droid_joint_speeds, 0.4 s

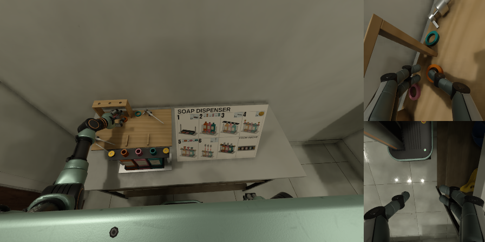R joints -58 31 134 17 -72 22, 129 -303 818, 0 0 -100, 100 0 0, 59, tips 0 -39 145, 12 38 146, -12 38 146. L joints 15 21 66 54 -41 -16, 650 343 842, 72 -27 -64, -69 -27 -67, 14, tips 0 16 146, 12 -15 147, -12 -15 147. Torso joints 796. Base. Camera 123 -3 1545, 56 -3 -83, -5 -100 0

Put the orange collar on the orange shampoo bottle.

[0.00, 0.00, 0.00, 0.00, 0.00, 0.00, 0.52, 0.000, 0.000, 0.000, 0.000, 0.000, 0.000, 0.000, 0.000, 0.000, 0.04, -0.02, -0.09, 0.03, 0.03, -0.07, 0.89, 0.000, 0.000, 0.000, 0.000, 0.000, 0.000, 0.000, 0.000, 0.000, 0.000, 0.000, 0.000, 0.000]
